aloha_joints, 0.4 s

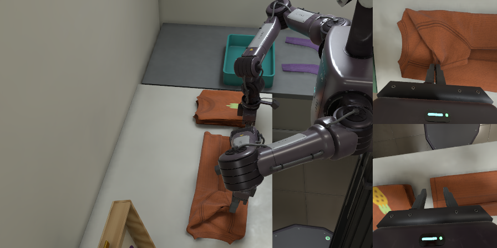R joints 73 56 -99 125 -76 -22 158, 329 -192 61, 1 0 -100, 1 100 0, 43. L joints 86 33 -123 121 -69 -33 -1, 351 162 32, 21 15 -97, 3 -99 -15, 3. Torso joints 769. Base. Camera 328 1131 1245, 13 -74 -66, -99 -17 -1
[1.509, 0.568, -2.143, 2.108, -1.212, -0.570, -0.026, 0.03, 1.266, 0.971, -1.723, 2.180, -1.319, -0.385, 2.752, 0.39, 0.769, 0.000, 0.000, 0.000]

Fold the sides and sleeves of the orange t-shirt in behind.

[1.504, 0.636, -2.146, 2.159, -1.113, -0.622, -0.102, 0.05, 1.266, 0.971, -1.723, 2.180, -1.320, -0.385, 2.753, 0.39, 0.769, 0.000, 0.000, 0.000]
